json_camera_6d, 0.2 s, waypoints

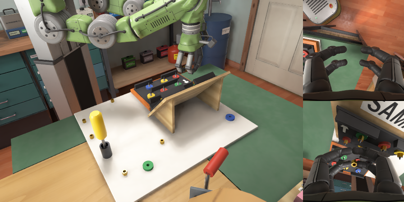R 143 -111 786, 7 81 58, -57 51 -64, 0, tips 18 -9 130, 18 4 130, -18 14 130, -18 -12 130. L 229 -269 1068, 7 81 58, 75 -43 50, 30, tips 18 23 131, 18 -23 131, -18 -22 130, -18 23 131. Base. Camera 529, -7 -81 -59
{"right": {"position": [0.143, -0.111, 0.786], "rotation": [0.816, 0.286, -0.502, -0.573, 0.509, -0.642], "gripper": 0.000, "thumb": [0.018, -0.009, 0.130], "index": [0.018, 0.004, 0.130], "middle": [-0.018, 0.014, 0.130], "ring": [-0.018, -0.012, 0.130]}, "left": {"position": [0.229, -0.269, 1.068], "rotation": [-0.660, -0.399, 0.636, 0.748, -0.432, 0.504], "gripper": 0.030, "thumb": [0.018, 0.023, 0.131], "index": [0.018, -0.023, 0.131], "middle": [-0.018, -0.022, 0.130], "ring": [-0.018, 0.023, 0.131]}, "base": [0.000, 0.000, 0.000]}

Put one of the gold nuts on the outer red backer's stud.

{"right": {"position": [0.137, -0.124, 0.840], "rotation": [0.836, 0.269, -0.478, -0.543, 0.526, -0.654], "gripper": 0.000, "thumb": [0.018, -0.007, 0.129], "index": [0.018, 0.002, 0.129], "middle": [-0.018, 0.012, 0.129], "ring": [-0.018, -0.010, 0.129]}, "left": {"position": [0.229, -0.269, 1.068], "rotation": [-0.660, -0.399, 0.637, 0.748, -0.432, 0.504], "gripper": 0.030, "thumb": [0.018, 0.023, 0.131], "index": [0.018, -0.023, 0.131], "middle": [-0.018, -0.023, 0.131], "ring": [-0.018, 0.023, 0.131]}, "base": [0.000, 0.000, 0.000]}
